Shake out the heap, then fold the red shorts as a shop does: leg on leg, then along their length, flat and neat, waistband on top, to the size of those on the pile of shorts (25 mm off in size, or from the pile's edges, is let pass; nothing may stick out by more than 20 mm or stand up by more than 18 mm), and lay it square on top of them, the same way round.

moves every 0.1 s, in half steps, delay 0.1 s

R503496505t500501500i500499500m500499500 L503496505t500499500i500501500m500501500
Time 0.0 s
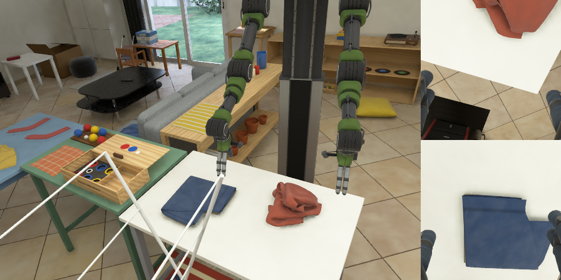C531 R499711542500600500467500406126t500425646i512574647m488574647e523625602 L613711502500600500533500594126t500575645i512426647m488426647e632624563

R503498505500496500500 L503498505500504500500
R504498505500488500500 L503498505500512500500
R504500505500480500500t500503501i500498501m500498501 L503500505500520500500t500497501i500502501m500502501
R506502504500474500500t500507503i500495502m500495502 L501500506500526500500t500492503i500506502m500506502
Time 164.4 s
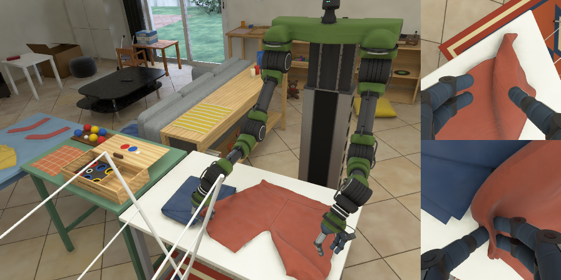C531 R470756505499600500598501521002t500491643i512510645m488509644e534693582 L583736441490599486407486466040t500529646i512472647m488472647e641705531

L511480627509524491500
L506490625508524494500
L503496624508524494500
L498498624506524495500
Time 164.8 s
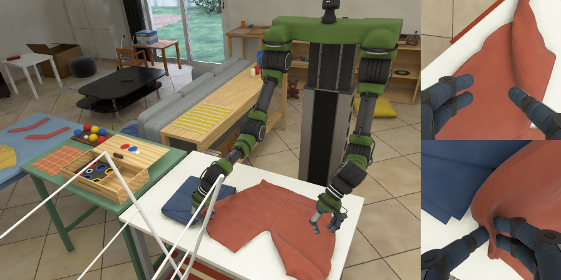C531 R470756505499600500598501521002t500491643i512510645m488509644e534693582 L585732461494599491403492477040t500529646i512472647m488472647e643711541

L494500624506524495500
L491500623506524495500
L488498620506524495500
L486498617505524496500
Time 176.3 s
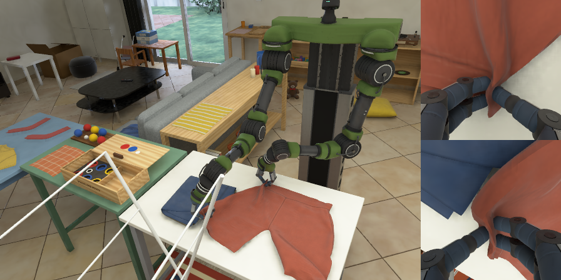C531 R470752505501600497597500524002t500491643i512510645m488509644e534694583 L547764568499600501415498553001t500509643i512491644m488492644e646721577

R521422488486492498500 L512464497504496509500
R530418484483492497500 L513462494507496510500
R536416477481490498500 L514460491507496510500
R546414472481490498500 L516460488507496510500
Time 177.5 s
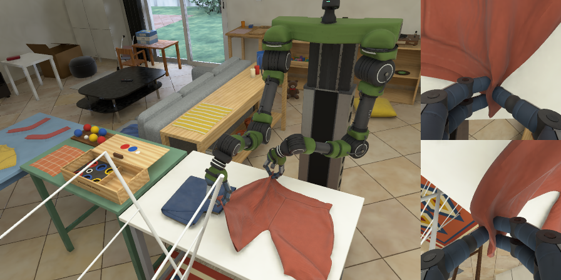C531 R493718488507595470593505536002t500491643i512510645m488509644e542698583 L555746562484598510414481547000t500509643i512492644m488492644e656723578

R557470462488494499500 L523480487504498505500
R539480475 L515486491
R524488485496498500500
hold
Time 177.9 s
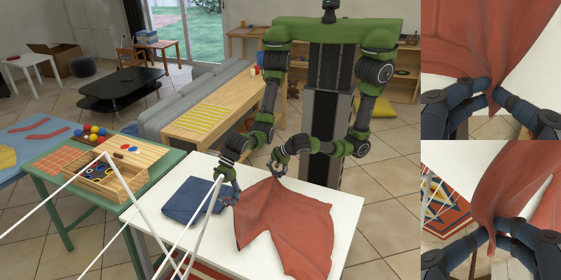C531 R500714483508594466592506538002t500491643i512510645m488509644e545698582 L558744561482598512414478546000t500509643i512492644m488492644e658723578

hold
hold
hold
B500503502
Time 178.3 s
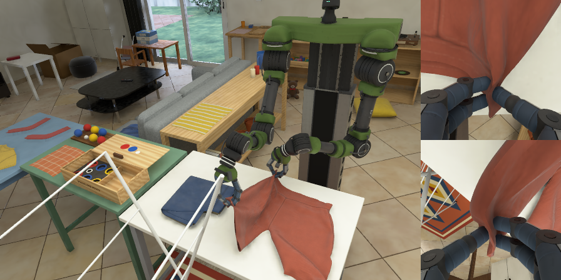C531 R500714483508593465592506538002t500491643i512510645m488509644e545698581 L558744560482598512414478546000t500509643i512492644m488492644e658723578

B499514509
B498530518
B497545527
B496553532
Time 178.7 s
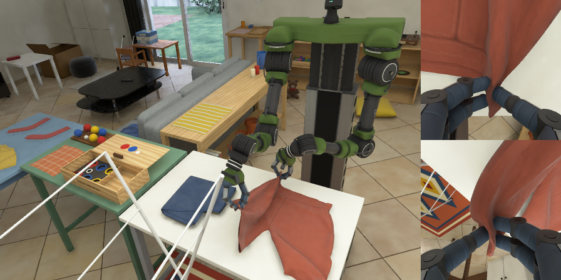C531 R515714473511593465590506542002t500491643i512510645m488509644e557697572 L569744553482598511412479542000t500509643i512492644m488492644e670723575

R512496497 B496555534
B497549530
B498537523
B498520513
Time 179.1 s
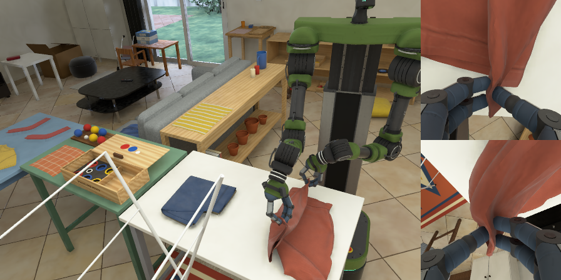C531 R551714453512594467586507550002t500491643i512510645m488509644e580698557 L597744537480597510409477534000t500509643i512492644m488492644e692723569

hold
hold
hold
hold
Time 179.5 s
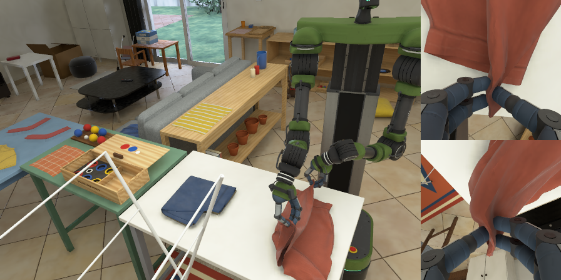C531 R550714453513593466586506551002t500491643i512510645m488509644e581698556 L596744538481598509408479533000t500509643i512492644m488492644e694723569

hold
hold
hold
hold
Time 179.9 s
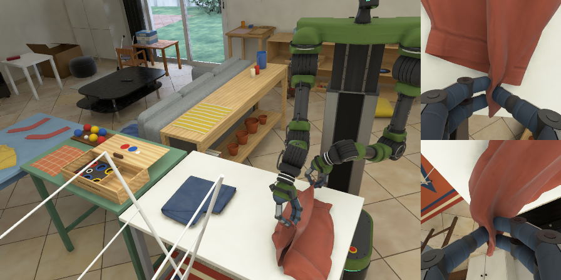C531 R552714452513593467586506551002t500491643i512510645m488509644e582698556 L598744537480598510408478533000t500509643i512492644m488492644e694723569

hold
hold
hold
hold
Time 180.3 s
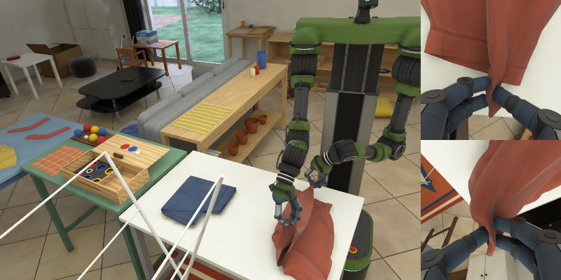C531 R551714452513593467586506551002t500491643i512510645m488509644e582698556 L597744537480598510408478533000t500509643i512492644m488492644e694723569

hold
R511502495498500501500 L505500497
R520506486497502499500 L508500494501502502500
R531510477496504500500 L514502491502504504500
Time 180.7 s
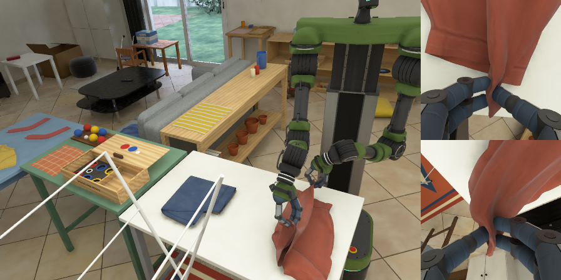C531 R552715451513593466586506550002t500491643i512510645m488509644e582698556 L598744537480598510408478533000t500509643i512492644m488492644e694723569

R539514471496504500500 L516502488503504505500
R544518466494504501500 L520506486503504505500
R548524462493506499500 L521506484503504505500
R549530459491506500500 L523508483504506505500
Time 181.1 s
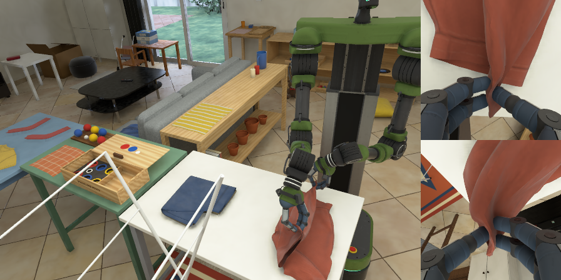C531 R558718446512592463587507548002t500491643i512510645m488509644e585697554 L600745534478597511410475535000t500509643i512492644m488492644e696723569

R553532458491506500500 L522510481504506505500
R552538456489506501500 L521512479505508506500
R554542455488508499500 L521514479503508507500
R552546456488508499500 L521516479503506505500
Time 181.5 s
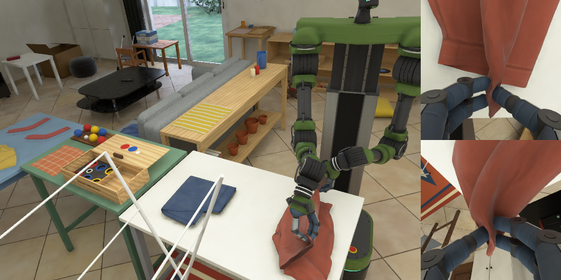C531 R566724439511590459589509544002t500491643i512510645m488509644e589696553 L603747531475596515412472538000t500509643i512492644m488492644e696723569

R550548455489508501500 L519516480503504505500
R548552456492504502500 L518520481
R547558454493502503500 L517524479
R545564455494500505500 L515526480
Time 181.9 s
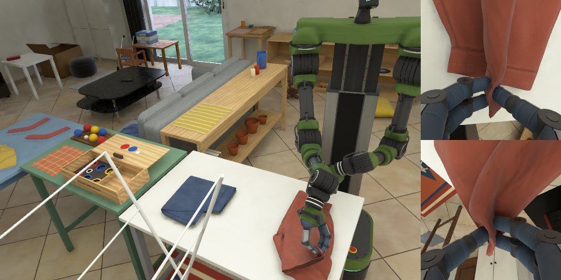C531 R573732432510588454590512541002t500491643i512510645m488509644e593694550 L606750528473595516413469539000t500509643i512492644m488492644e697723569

R543566456494498505500 L515528480
R537568461494498505500 L512528483
R531568468494498505500 L508528489
R520566477494498505500 L504526494
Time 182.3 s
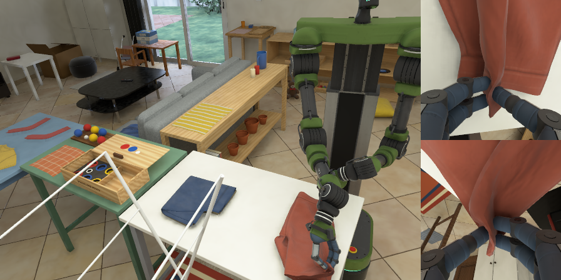C531 R579741425508587452590515541002t500491643i512510645m488509644e595690546 L608754525473595516413469539000t500509643i512491644m488492644e697723569

R514562487496498506500 L502526499
R504558494496500506500 L496522502
R494554501497500508500 L494522505
R488546503 L492518506
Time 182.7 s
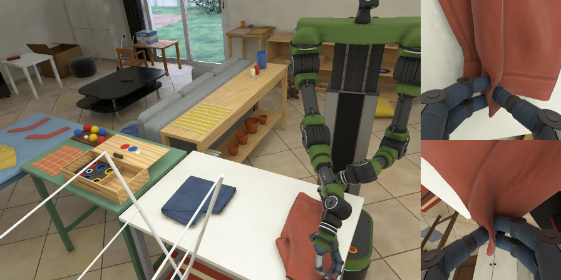C531 R581752423505587450589519541002t500491643i512510645m488509644e597683541 L608758524473595516413469539000t500509643i512491644m488492644e697723569

R486538507498502505500 L492516506
R488524508e496440464 L494510507
L496506506
hold
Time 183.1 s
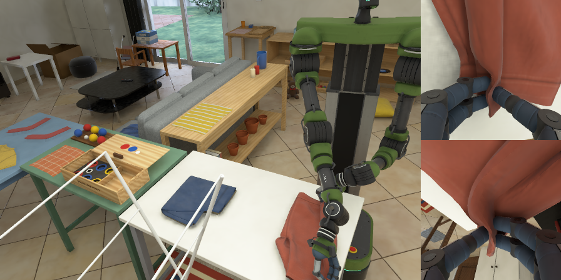C531 R579758423503587450589521541002t500491643i512510645m488509644e597676537 L607760524473595516413469539000t500509643i512491644m488492644e697723569

R496496506
hold
hold
R496496506t500523487i500482492m500482492e500516509 L502498504m500517492
R499496507t500516492i500487495m500488495e501530517 L503498501t500485492i500512495m500511495
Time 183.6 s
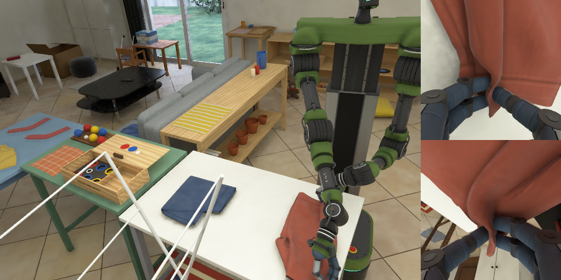C531 R579758423503587450589521541002t500491643i512510645m488509644e596674535 L607760524473595516413469539000t500509643i512491644m488492644e697723569

R501496511t500502499i500499500m500499500e502540523 L504498500t500498499i500500499m500499500
R503496512t500491502i500507502m500508502e502538523 L504500498t500508502i500492502m500491502
R501496513t500487502i500511502m500512502e501534522 L504500498t500514503i500487502m500486502
R501498513i500509502m500509502e501528517 L505500497t500512503i500490502m500489502
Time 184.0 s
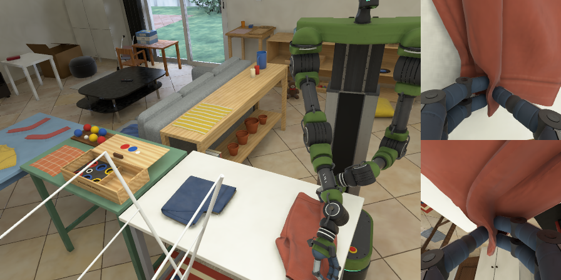C531 R579758424502586450589521541010t500486644i512514646m488513646e597680539 L607760524473595516413469539009t500513644i512487645m488487645e697723569

R503498512t500490501i500509501m500509501e502524514 L505498496t500512502i500490501m500490501
R505498511t500496500i500504500m500504500 L506498495t500505500i500495500m500496500
R512498507t500495501i500505500m500506500 L515498491t500504500i500495500m500495500
R523496502t500497500 L526498485t500502500i500496500
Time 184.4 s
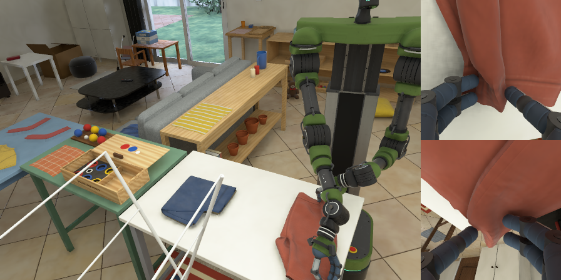C531 R580758425502586450589521541030t500476645i512523647m488522647e597683541 L608760523473595517413469539032t500526646i512477647m488477647e697723569

R536494501t500496500i500505500m500505500 L542500476t500503500i500496500m500496500
R548490500 L555498467t500503500i500496500m500496500
R553480504t500496500i500504500m500504500 L567496460t500504500i500497500m500496500
R553466510i500504500 L575490456i500497500m500497500
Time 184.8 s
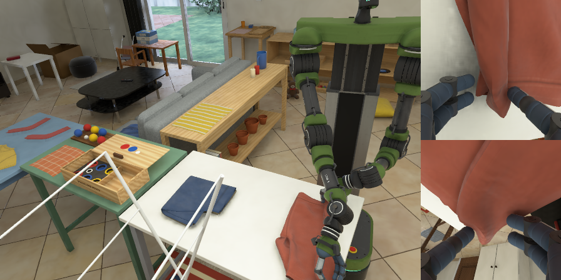C531 R585758424502586450589521541039t500471645i512528647m488528647e600683541 L614760519473595517413469539040t500529646i512472647m488472647e698723570

R545446525t500496500i500504500m500504500 L569476459t500503500i500497500m500497500
R535426541t500497500i500504500 L559456466t500503500i500496500m500497500
R517406560t500496500i500504500m500504500 L540428477499500498500t500504500i500496500m500496500
R505400573 L525414486
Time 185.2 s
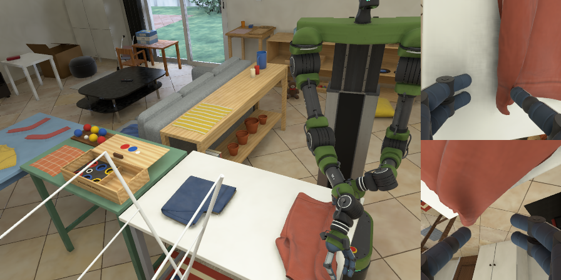C531 R591751426502586450589521540047t500468645i512532647m488531647e603691547 L624758513473595517413468539046t500532646i512469647m488469647e699723570

R500422562 L513428494
R499452540
hold
hold
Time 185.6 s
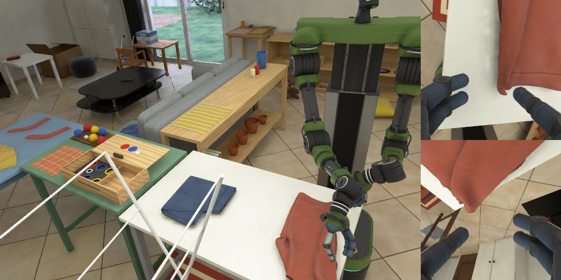C531 R592738436502586450589521540052t500465645i512534647m488534647e603701557 L627746511474595516413469539052t500535646i512466647m488466647e698723567

hold
L499498503
hold
hold
L497498504
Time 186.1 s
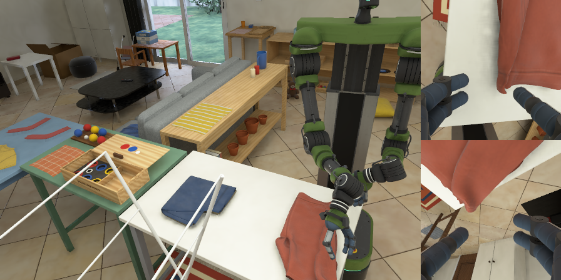C531 R592738436502586450589521541052t500465645i512534647m488534647e603701558 L627746511474595516413469539052t500535646i512466647m488466647e697723567

R498498501
hold
hold
hold
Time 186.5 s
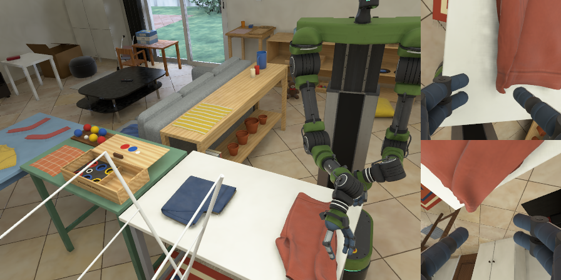C531 R592738436502586450589521541052t500465645i512534647m488534647e603701557 L627746511474595516413469539052t500535646i512466647m488466647e697723567

B499500499
B492499489
B479498472
B468497457
B465497453
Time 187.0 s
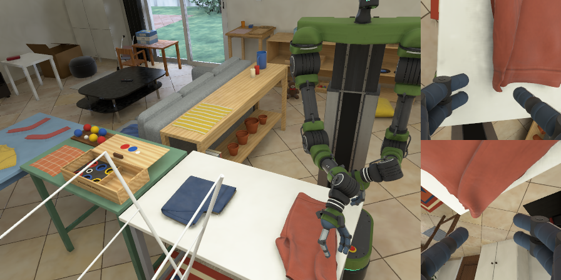C531 R587739441500587450590521537052t500465645i512534647m488534647e602701563 L624746514474595518415469542052t500535646i512466647m488466647e697723569

B471497461
R500500500 B484498479
hold
R499510487503500501500
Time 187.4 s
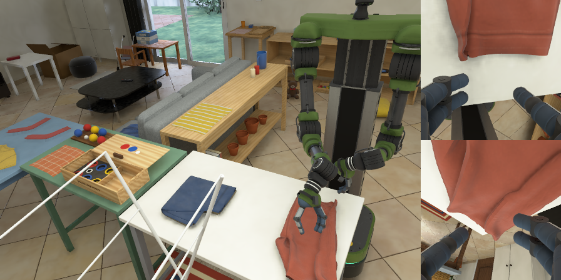C531 R573737464495586449594521527052t500465645i512534647m488534647e601701580 L618745533476595519420470551052t500535646i512466647m488466647e696723576

hold
hold
hold
R502492510
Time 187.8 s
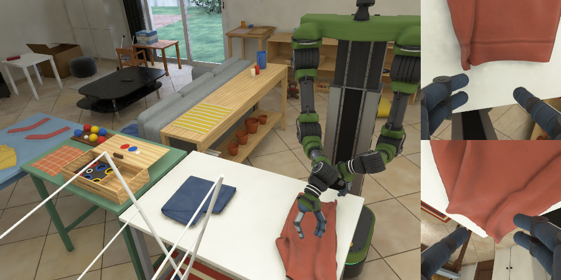C531 R573738461495587450594521528052t500465645i512534647m488534647e601701580 L618746530476595520420469551052t500535646i512466647m488466647e696723576

hold
hold
hold
hold
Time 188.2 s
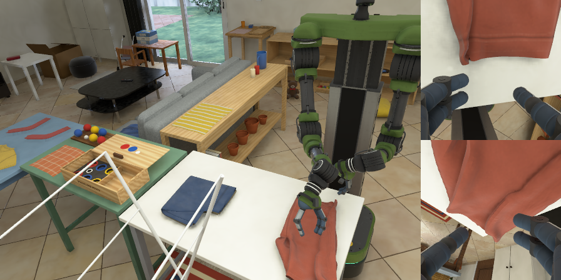C531 R573738461495587450594521528052t500465645i512534647m488534647e601701580 L618746530476595520420469551052t500535646i512466647m488466647e696723576

hold
L500498504
hold
Rt500498500i500502500m500502500 Lt500499500
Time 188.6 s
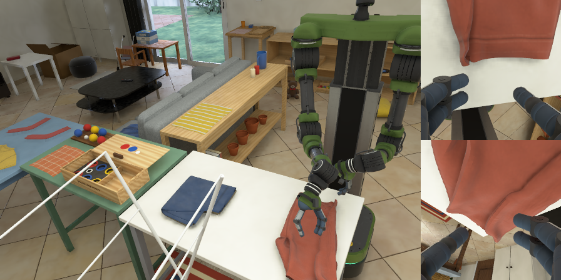C531 R573738461495587450594522528052t500465645i512534647m488534647e601701580 L618746531476595520420469551052t500535646i512466647m488466647e696723576

R499496512502500499500 L502498499500498500500i500501500m500501500
R498492525504500500500 L505498497499494498500
R496488544506498499500 L508496494498490496500
R495484555509498500500 L510496493500488496500
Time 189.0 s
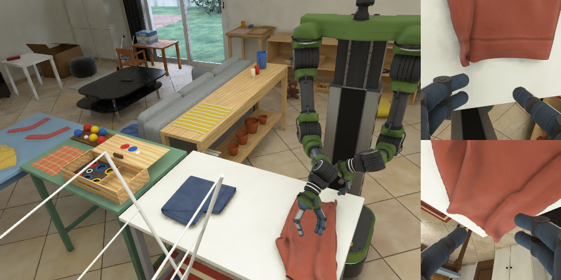C531 R573738462495587451594521528055t500463645i512536647m488535647e601702581 L618746530476595520419469550051t500534646i512467647m488466647e696723576

R495482569511498499500 L511496490499484494500
R494482578515498500500 L512496488499482494500
R495482588517498499500 L513496485499478494500
R495482597517496499500 L514494482499476494500
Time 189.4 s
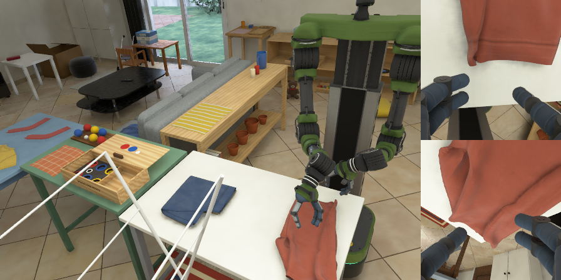C531 R572735473496590457593519530055t500463645i512536647m488535647e601707588 L620745528478596517414472543051t500534646i512467647m488467647e697723577

R498484605519496498500 L516494482498476492500
R501486610519496498500 L518494481498474492500
R504488613522496499500 L518494481498472490500
R508490616523496498500 L519494480499472489500
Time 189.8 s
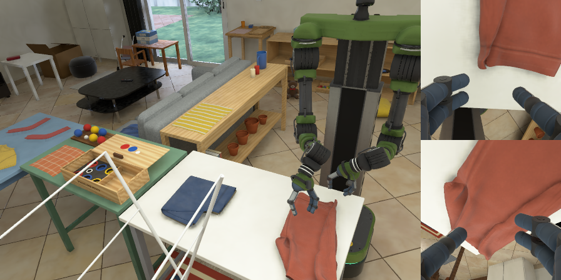C531 R572733489497594465593515534055t500463645i512536647m488536647e601712597 L622745525480597514408476531051t500534646i512467647m488467647e698723578

R515492617523496498500 L519494480499470489500
R520494619523496498500 L519494480499470489500
R526498618522496499500 L519494480498470490500
R530500616520496500500 L518494478498470490500
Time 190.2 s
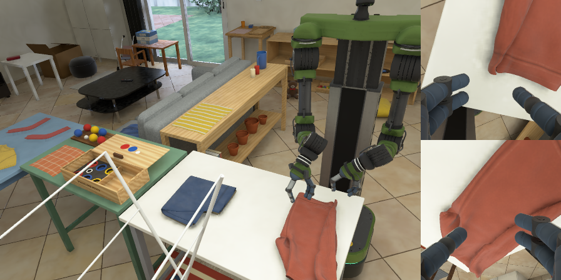C531 R574732505499597475592511537055t500463645i512536647m488536647e602715603 L625744522483598512404481518051t500534646i512467647m488467647e698723579

R531504614520496500500 L518494478498472490500
R530508612518496500500 L518494478498472492500
R531512609517496499500 L518494478498472492500
R531514605517496499500 L518494481498474492500
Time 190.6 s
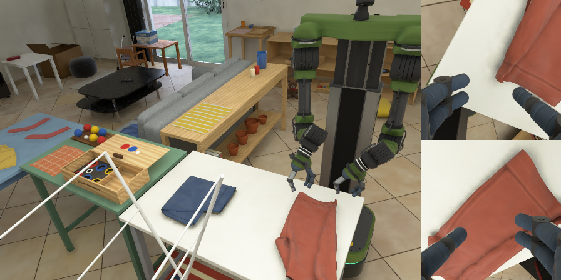C531 R579733523499599485592507539055t500463645i512536647m488536647e604719614 L628743518486599508401486503051t500534646i512467647m488467647e698723579

R530516598515496500500 L517494483498476492500
R529516590515496500500 L515494484498476492500
R526516583513498500500 L513494485498478492500
R523516573511498499500 L511496486499482494500
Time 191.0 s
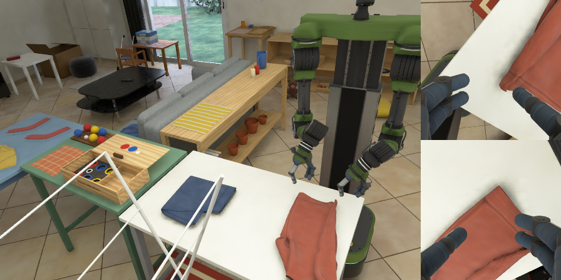C531 R583735538500600493591503542055t500463645i512536647m488536647e605722625 L630743515489599506401490489051t500534646i512467647m488467647e698723579

R521514563509498500500 L510496489499484494500
R517512551509498500500 L509498491500488496500
R512508536 L506498495
R507504521 L504498498499494498500
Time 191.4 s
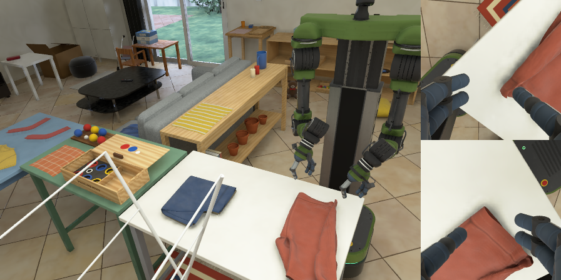C531 R587738549500600499590501543055t500463645i512536647m488536647e606723634 L632742513492600505402494480051t500534646i512467647m488467647e698723579

L502498499
hold
hold
hold
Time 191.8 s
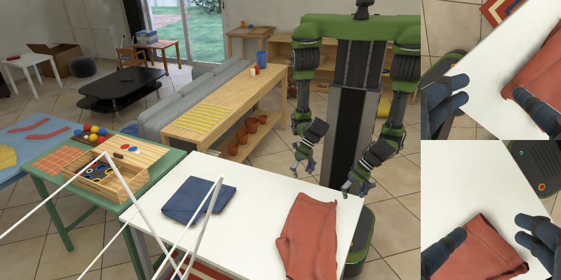C531 R588738551500600500590500543055t500463645i512536647m488536647e606723635 L632742512493600505403494478051t500534646i512467647m488467647e698723579

hold
hold
L503500501
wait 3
R496498506 L495498504500506500500t500499500i500501500m500501500
R492498511 L492498506500510500500
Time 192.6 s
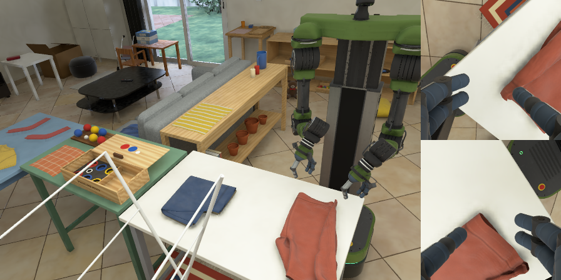C531 R588738551500600500590500543055t500463645i512536647m488536647e606723635 L633742512493600505403494478050t500534646i512467647m488467647e698723579

R484500514 L485500511497516499500t500493498i500505499m500505499
R480500518 L482500513497520499500t500496500i500503500m500503500
R474500521500498500500 L476502515497524499500t500494499i500505500m500505500
R472498524 L475504516496528497500t500488497i500510498m500510498
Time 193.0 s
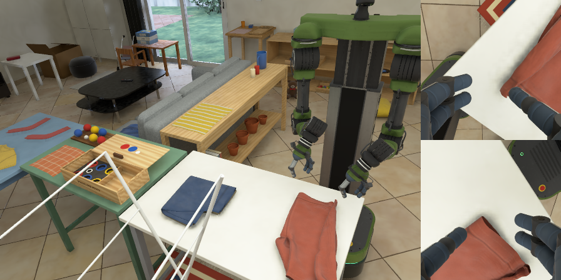C531 R585738553500600500590500543055t500463645i512536647m488536647e606723637 L630742514494600504401494488041t500529645i512471646m488471646e697723577

R468498526 L474508519496530497500t500498500i500502500m500502500
R467500529 L474510519496534497500t500494499i500505499m500505499
R463500530500498500500 L474512519496536497500t500505502i500498501m500498501
R462500531 L475516516496536497500t500502501
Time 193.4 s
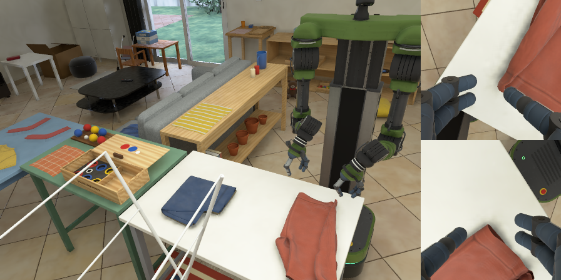C531 R580738557500600500590500544055t500463645i512536647m488536647e606723640 L626744516496600503400496505030t500523644i512476646m488476646e695723576

R462500531 L476520515496536497500t500503501i500499501m500499501
R462498531500498500500 L476524515496538497500
R462498531 L480526514496538497500
R463498530 L482528513496536497500
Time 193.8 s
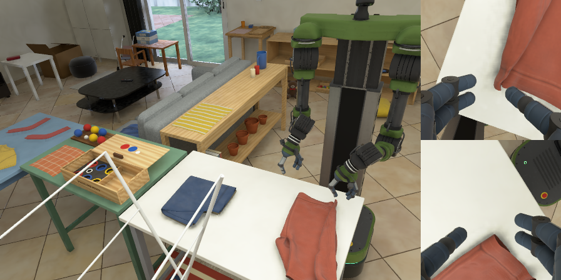C531 R574738562500600500589499545055t500463645i512536647m488536647e607723644 L622747518499600502403498525034t500526645i512475647m488475647e693723574

R465500529498498501500 L486530513496534497500
R467500529 L489534510497532499500
R470500525 L491542509497528499500
R473498523 L493552508500522500500
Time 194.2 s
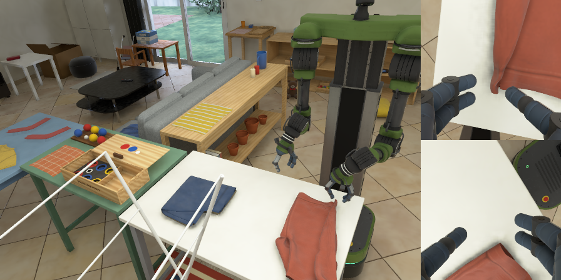C531 R568738566500600500589500546055t500463645i512536647m488536647e609723647 L620753520500600500409500541034t500526645i512475647m488475647e692722573

R478498519 L494556505500518500500
R483498515 L497552504500514500500
L499536503
hold
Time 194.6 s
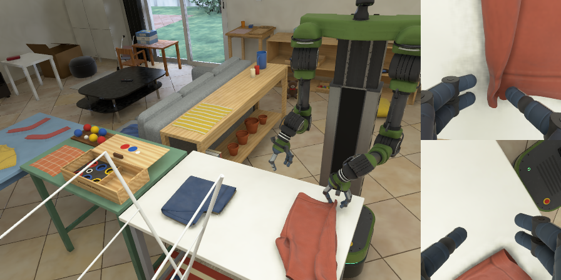C531 R565738568500600499589500546055t500463645i512536647m488536647e609723647 L619760520500600500413500549034t500526645i512475647m488475647e692722573

hold
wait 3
R501500502 Li500501500m500501500
Lt500498500i500502500m500502500
Lt500491497i500507498m500507498
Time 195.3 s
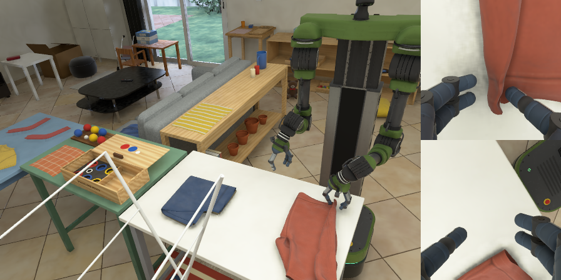C531 R565738569500600500589500546055t500463645i512536647m488536647e609723648 L619762520500600500413500550033t500525645i512476647m488476647e693723574

Lt500496499i500503499m500503499
Lt500491497i500508498m500508498
R501498502 Lt500500501i500501501m500501501
Lt500492498i500507499m500507499
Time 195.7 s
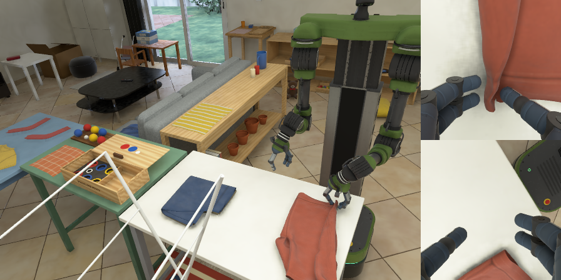C531 R565738569500600500589500546055t500463645i512536647m488536647e609723648 L619762521500600500413500550018t500518643i512482645m488482645e693723574

R501498502500498500500 Lt500500501i500500501m500500501
Lt500504502i500498501m500498501
Lt500502501i500500501m500500501
R501500502500500500500 Lt500493498i500507498m500507498
